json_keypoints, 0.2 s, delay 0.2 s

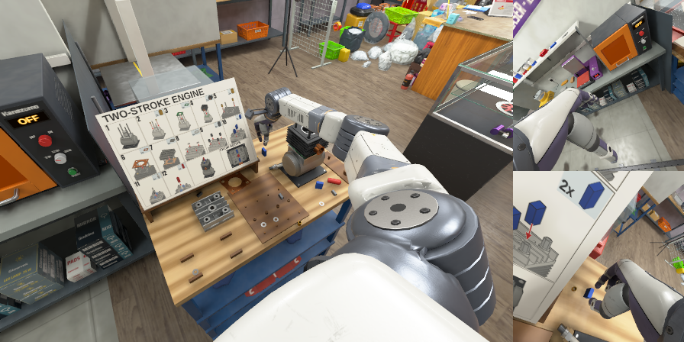R 611 -580 89, -17 5 -98, 95 -28 -17, 11, tips 15 28 124, 16 65 126, 6 44 74, -10 40 66, -22 39 59. L 394 467 515, 0 0 -100, -100 0 0, 96, tips 15 12 123, 21 -106 124, 4 -106 125, -13 -107 122, -28 -104 102. Base. Head -44 47. Camera 107 -55 686, 49 -48 -73, -70 -72 0
{"right": {"points": [631.4, -586.7, 206.9, 596.9, -576.2, 91.4, 626.0, -584.7, 86.0], "thumb": [15.0, 28.5, 124.0], "index": [15.6, 64.8, 125.7], "middle": [6.0, 43.9, 74.3], "ring": [-9.7, 40.2, 66.3], "little": [-21.6, 39.5, 59.1]}, "left": {"points": [394.2, 466.9, 635.5, 336.2, 467.0, 515.5, 452.2, 466.9, 515.5], "thumb": [15.0, 12.0, 123.1], "index": [21.1, -105.6, 124.2], "middle": [4.0, -106.2, 125.3], "ring": [-12.6, -106.9, 121.5], "little": [-28.2, -104.4, 102.2]}, "base": [0.0, 0.0, 0.000], "head": [-0.770, 0.819]}

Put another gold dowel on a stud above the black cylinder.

{"right": {"points": [631.1, -586.7, 197.9, 596.8, -576.1, 82.4, 626.2, -584.7, 77.0], "thumb": [15.0, 28.4, 124.0], "index": [15.4, 65.3, 125.8], "middle": [5.9, 43.3, 74.3], "ring": [-9.7, 40.2, 66.4], "little": [-21.5, 39.5, 59.1]}, "left": {"points": [394.3, 466.9, 635.5, 336.3, 467.0, 515.5, 452.3, 466.9, 515.5]}}
